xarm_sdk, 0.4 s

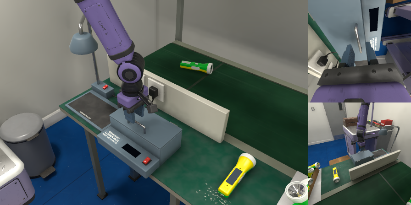R 709 -321 903, 1 0 -100, -100 -2 -1, 32. Camera 230 -844 1529, 58 52 -63, 67 -75 -1
arm.set_servo_cartesian([709.5, -321.1, 903.1, -179.6, 0.2, -89.0])
arm.set_gripper_position(289)

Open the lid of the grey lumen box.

arm.set_servo_cartesian([709.3, -320.3, 872.9, -179.6, 0.2, -89.5])
